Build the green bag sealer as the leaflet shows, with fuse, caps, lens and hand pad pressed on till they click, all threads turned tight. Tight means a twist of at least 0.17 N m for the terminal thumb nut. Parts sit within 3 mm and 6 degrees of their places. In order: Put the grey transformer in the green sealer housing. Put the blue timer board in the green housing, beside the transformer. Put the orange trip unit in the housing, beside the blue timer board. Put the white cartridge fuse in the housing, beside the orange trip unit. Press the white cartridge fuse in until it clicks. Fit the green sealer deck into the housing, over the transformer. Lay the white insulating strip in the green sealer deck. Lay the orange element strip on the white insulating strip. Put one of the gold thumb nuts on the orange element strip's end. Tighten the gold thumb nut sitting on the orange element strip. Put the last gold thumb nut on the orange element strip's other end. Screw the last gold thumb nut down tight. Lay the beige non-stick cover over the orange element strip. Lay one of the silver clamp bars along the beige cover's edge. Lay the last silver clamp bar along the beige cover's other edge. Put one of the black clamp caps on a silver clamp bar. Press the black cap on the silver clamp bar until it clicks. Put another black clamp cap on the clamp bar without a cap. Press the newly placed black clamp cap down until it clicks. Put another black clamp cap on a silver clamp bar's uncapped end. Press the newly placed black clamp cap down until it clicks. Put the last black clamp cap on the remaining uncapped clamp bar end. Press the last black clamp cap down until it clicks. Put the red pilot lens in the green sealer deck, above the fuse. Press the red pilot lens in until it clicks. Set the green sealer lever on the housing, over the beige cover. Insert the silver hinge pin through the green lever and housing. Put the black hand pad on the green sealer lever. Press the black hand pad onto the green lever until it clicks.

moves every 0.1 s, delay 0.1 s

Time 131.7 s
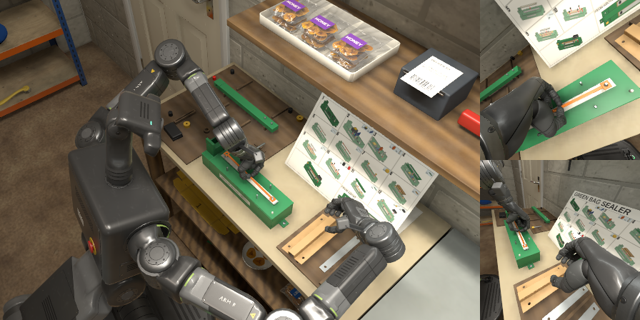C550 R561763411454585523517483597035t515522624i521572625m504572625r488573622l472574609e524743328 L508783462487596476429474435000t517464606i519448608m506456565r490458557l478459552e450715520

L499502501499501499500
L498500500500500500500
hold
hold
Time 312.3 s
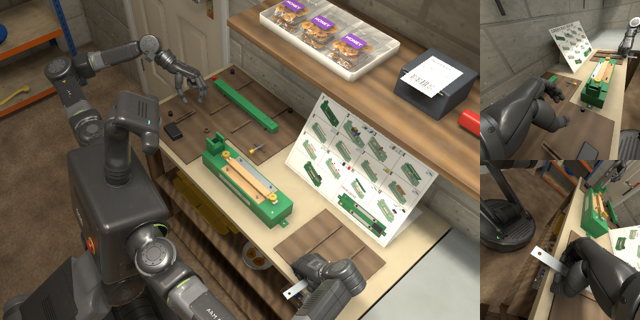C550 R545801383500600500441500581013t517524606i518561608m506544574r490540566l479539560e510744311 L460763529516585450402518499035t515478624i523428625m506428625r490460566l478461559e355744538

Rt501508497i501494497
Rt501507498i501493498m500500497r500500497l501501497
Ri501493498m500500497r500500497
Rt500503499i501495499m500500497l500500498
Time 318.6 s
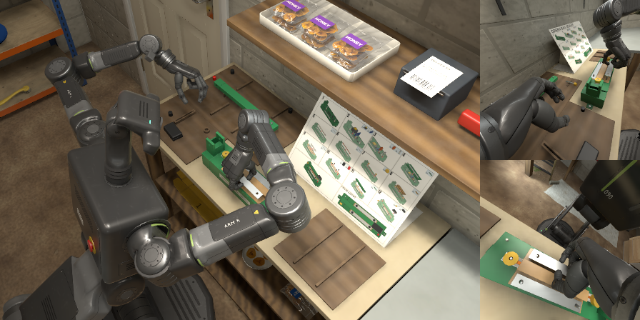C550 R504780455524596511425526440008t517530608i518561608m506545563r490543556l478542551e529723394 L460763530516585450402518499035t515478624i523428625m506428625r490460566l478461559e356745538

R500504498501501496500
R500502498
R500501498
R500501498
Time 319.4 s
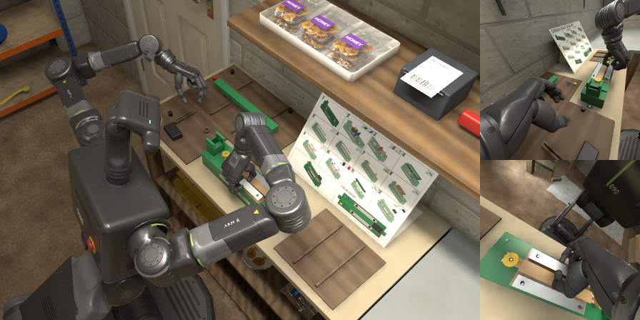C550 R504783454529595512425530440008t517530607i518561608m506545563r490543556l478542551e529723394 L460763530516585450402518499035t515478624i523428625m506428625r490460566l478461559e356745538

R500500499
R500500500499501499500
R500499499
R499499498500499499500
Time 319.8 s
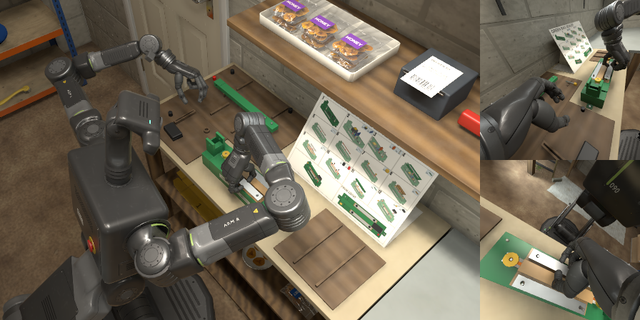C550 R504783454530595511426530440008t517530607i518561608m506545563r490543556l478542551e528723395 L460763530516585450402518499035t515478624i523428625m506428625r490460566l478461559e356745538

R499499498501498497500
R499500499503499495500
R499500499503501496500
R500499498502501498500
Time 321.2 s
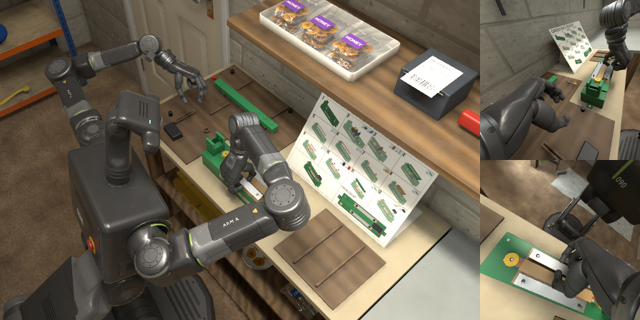C550 R505782455537592515428538442008t517530607i518561608m506545563r490543556l478542551e528721394 L460763530516585450402518499035t515478624i523428625m506428625r490460566l478461559e356745538

R499499498
R499501498
R499502498501500501500
hold
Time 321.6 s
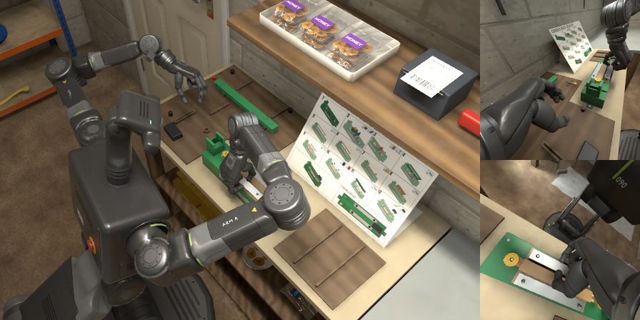C550 R505782455537592515428539442008t517530607i518561608m506545563r490543556l478542551e528720394 L460763530516585450402518499035t515478624i523428625m506428625r490460566l478461559e356745538

R500500499500500500500
hold
R499500500
R499500499499501499500
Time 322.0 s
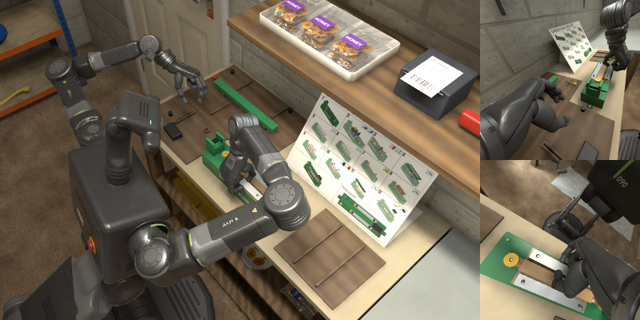C550 R505783455537592515428538442008t517530607i518561608m506545563r490543556l478542551e528720394 L460763530516585450402518499035t515478624i523428625m506428625r490460566l478461559e356745538

R500501499
R501500499499501499500t501506495i502493497
hold
R500499499500499499500
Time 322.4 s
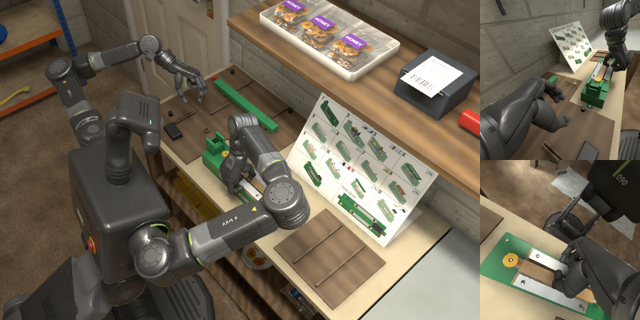C550 R505783455538591513428538442008t517530607i518561608m506545563r490543556l478542551e528720395 L460763530516585450402518499035t515478624i523428625m506428625r490460566l478461559e356745538

R499499498500498498500
R499500498502499496500
R499500498503500495500
R500500498503501496500
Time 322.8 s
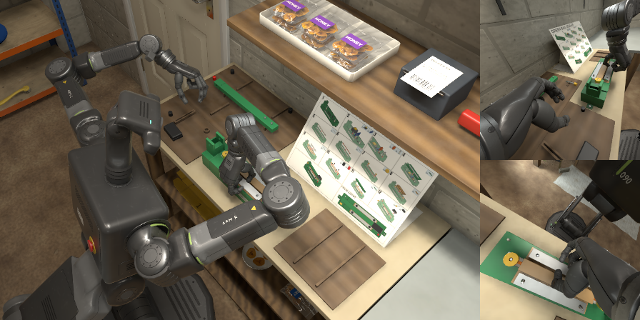C550 R505784455542590515430542442008t518530607i519562608m506545563r490543556l478542551e527720395 L460763530516585450402518499035t515478624i523428625m506428625r490460566l478461559e356745538

hold
hold
Rt500505497i500493497
Rt500502498i500497499
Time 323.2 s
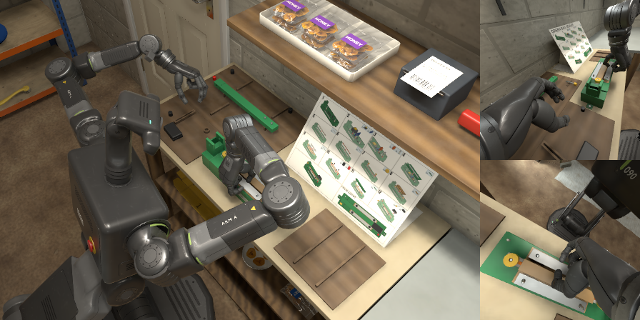C550 R505784455544588516431545443008t518530607i519562608m506545563r490543556l478542551e527719395 L460763530516585450402518499035t515478624i523428625m506428625r490460566l478461559e356745538

Rt500499500i501500500
Ri501501500
Rt500498500i500502500
Rt500497500i499503500
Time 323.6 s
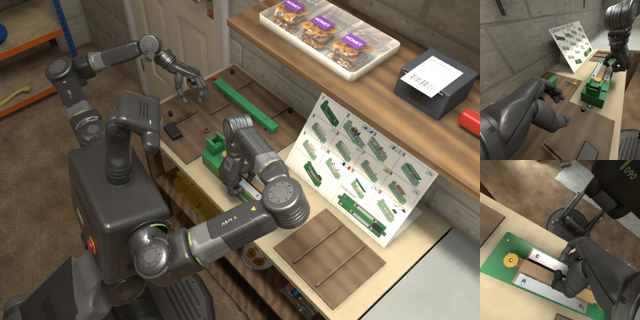C550 R505784455544588516431545443009t517529607i519562608m506545563r490543556l478542551e527719394 L460763530516585450402518499035t515478624i523428625m506428625r490460566l478461559e356745538

Rt500496500i500504500
R499499499t500496499i499507499m500499505r500500502l501498502
Rm500500506r500498506l500499503
Ri498503500m500500506r500499505l501498506
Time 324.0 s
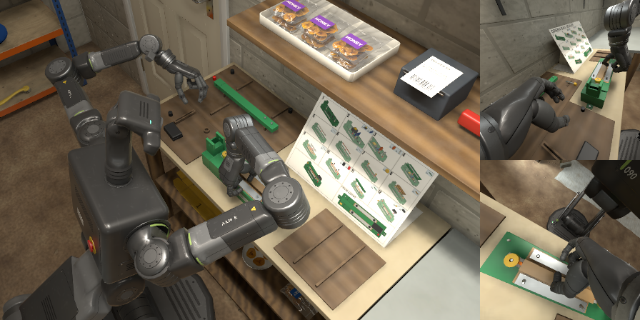C550 R505784455544588516431545443015t517525607i519567608m506544564r490543557l478541551e527719394 L460763530516585450402518499035t515478624i523428625m506428625r490460566l478461559e356745538

Ri499500500m500500506r500499502
R500496499m500499505r500500502l500499502
R500492499r500500502l500500502
R500489499r500500502
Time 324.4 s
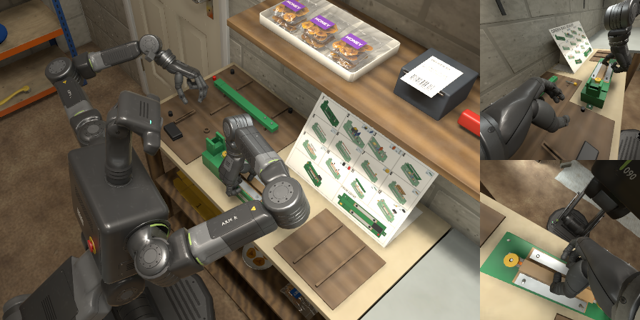C550 R505783455544588516431545443017t517524606i517570607m506544573r490541562l479539557e527719395 L460763530516585450402518499035t515478624i523428625m506428625r490460566l478461559e356745538

R500490498r500500502
R500493498r500500502l501500501
hold
Rr500499501l500500501
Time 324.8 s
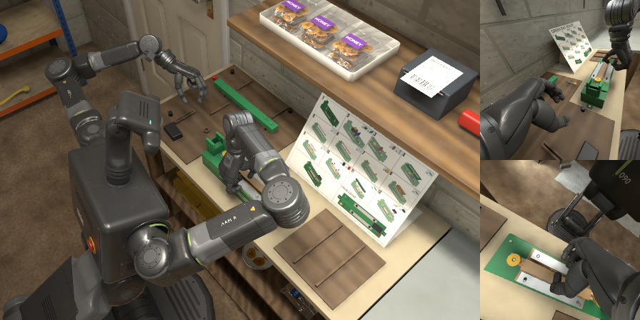C550 R505780455544588516431545443017t517524606i517570607m506543574r490541565l479539559e527718394 L460763530516585450402518499035t515478624i523428625m506428625r490460566l478461559e356745538

Rr500499501
hold
Li500499500
Lt500505501i499493502m499506497
Lt500516502i497481502m499518484
Lt500527500i495472499m499528464
Lt500528498i494474497m500520461
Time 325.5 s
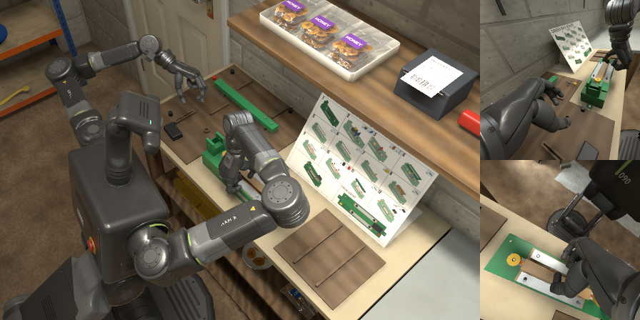C550 R505780455544588516431545443017t517524606i517570607m506543574r490540566l478539559e527718394 L460763530516585450402518499044t515488626i522415628m505441615r490460566l478461559e356745538

Lt501519497i495485497m501510471
Li497494498m501500485
Lt500503499m501500492
Li499500500
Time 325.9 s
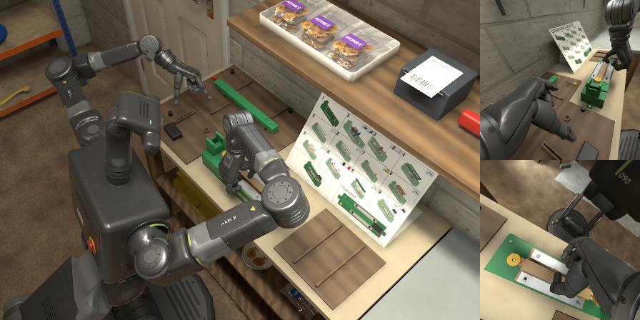C550 R505780455544588516431545443017t517524606i517570607m506543574r490540566l478539559e527718394 L460763530516585450402518499070t515511623i516396624m506456578r490460566l478461559e356745538

hold
hold
hold
R504498496500506503500t499498500i499502500 L502502495503503499500t500492501i500504501
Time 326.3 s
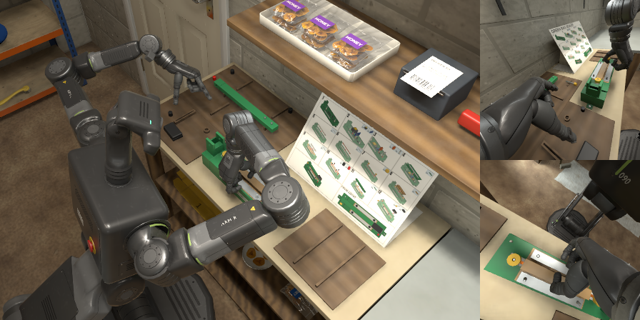C550 R505780455544588516431545443017t517524606i517570607m506543574r490540566l478539559e527718394 L460763530516585450402518499072t515512623i515395624m506456575r490460566l478461559e356745538

R510496492500512505500 L505506490506506499500t500486502i500510502
R520493486500522509500e507503478 L508509486508508498500t500485501i500511501
R527491481500530512500i500501500e509505468 L509511484510509498500t500488500i500513500
R531489478500535514500e509507464 L509512483511510498500t500490500i500511500
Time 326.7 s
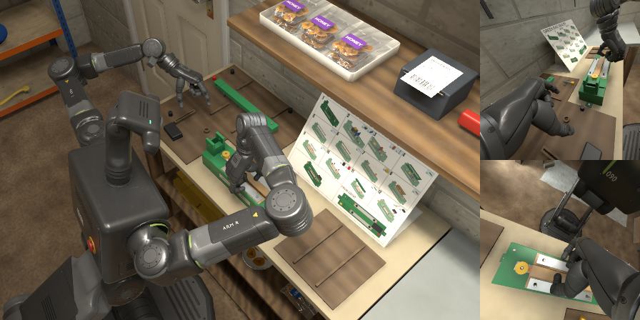C550 R508779452540591509420540455020t516522606i517572608m506543574r490540566l478539559e529719389 L462766527514588455402519507054t515500625i515404626m506456575r490460566l478461559e357745539

R531490477500536514500 L509512483511511498500t500488500i500512500
R532489478500536514500 L509512483510511497500t500487500i500512500
R532490478500535514500 L509513483510511497500t500489500i500511500
R532490477500535514500e502509465 L509512483511510497500t500491500i500512500
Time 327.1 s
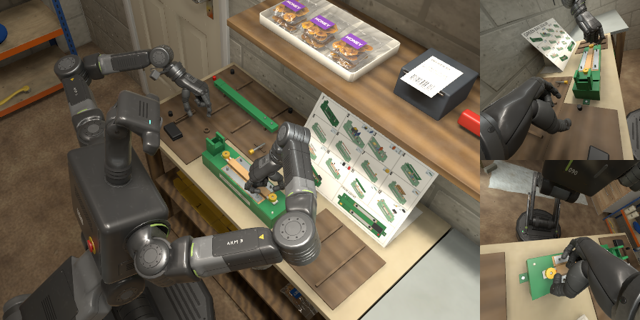C550 R522775442518598492402519506020t516522606i517572608m506543574r490540566l478539559e532723373 L466772520511594467406520526030t515484625i515421625m506456575r490460566l478461559e362745541

R532491476500536514500e500508464 L509512483511510498500t500492500i500505500
R533490475500536514500e498508464 L509512483511511497500t500498500i500506500
R533491475500535514500e497510466 L509513483510511498500t500497500
R533490475500536514500e495509466 L509513483510511497500t500497499i500507499m500500499l501500500
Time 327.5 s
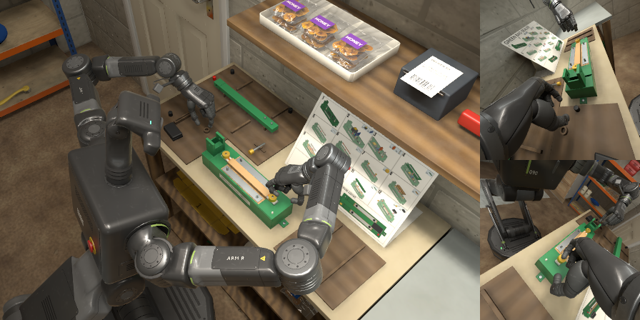C550 R534771432493599489415500553020t516522606i517572608m506543574r490540566l478539559e532727359 L470778515511597480411518543018t515476625i515430626m506456575r490460566l478461559e368746543

R531491475500535514500e494509468 L508513484510510498500t500498500i500501500
R531491475500536514500e492509467 L506514488508507498500
R531491475500535514500e491506470 L504515492505504499500
R531491475500536515500e490509470 L501514496
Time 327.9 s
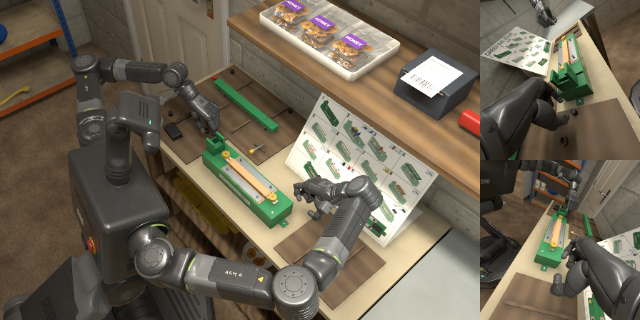C550 R547768423470595499453486587020t516522606i517572608m506543574r490540566l478539559e530730345 L473784510512599491418515555015t515474625i515432626m507456574r490460566l479461559e374746545

R530490475500535514500e489511471 L499510499
R527493477500532512500e490512474 L499507500
R522493480500526510500 L499503500
R516495486500519508500
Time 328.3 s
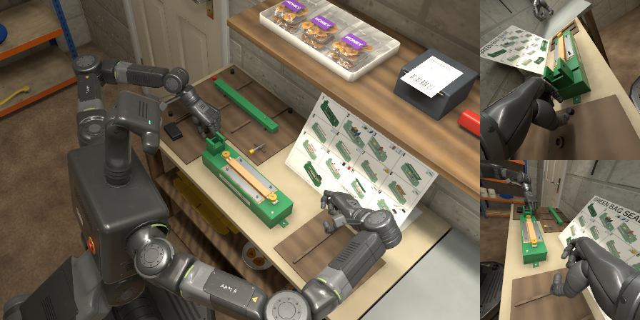C550 R558764414456588516500482598020t516522606i517572608m506543574r490540566l478539559e525734333 L474788509511599492418514556015t515474625i515432626m507456574r490460566l479461559e374747546

R509496492500512505500 L499499500
R503498496
hold
R499498500
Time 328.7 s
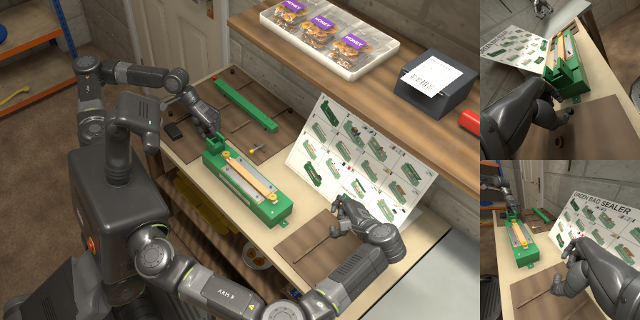C550 R561763411453585523516482597020t516522606i517572608m506543574r490540566l478539559e523735328 L473788509511599492418514556015t515474625i515432626m507456574r490460566l479461559e374747546

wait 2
R499499500
hold
R499499501500501500500 L499499501
R498499501
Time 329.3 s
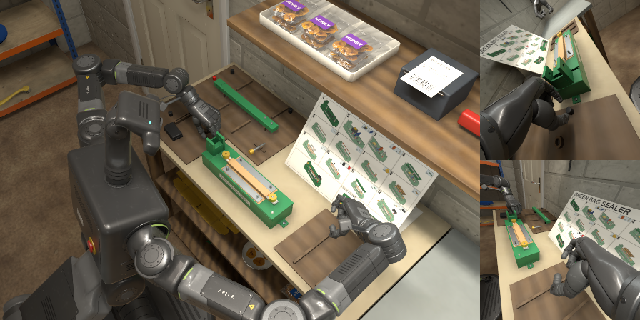C550 R562763411453585523516482597020t516522606i517572608m506543574r490540566l478539559e523735329 L473788509511599492418514556015t515474625i515432626m507456574r490460566l479461559e374747546

hold
hold
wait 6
L499507498
L500515498
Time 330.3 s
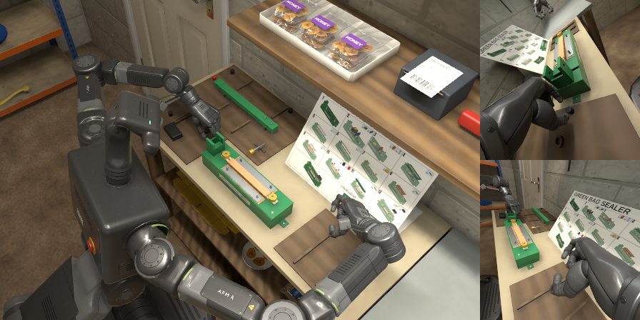C550 R561763411453585523516482597020t516522606i517572608m506543574r490540566l478539559e523735328 L473788509511599492418514556015t515474625i515432626m507456574r490460566l479461559e374747546

L500518498
L499514499
L499507499
L499504500
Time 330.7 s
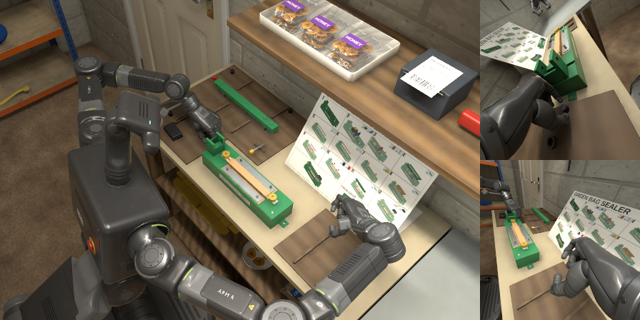C550 R561763411453585524516482597020t516522606i517572608m506543574r490540566l478539559e523735328 L474794509512599492418514556015t515474624i515432626m507456574r490460566l479461559e374749546

Lt500495500i500505500
L499504500
Li500506500
R500499500 Lt500494500i500506500
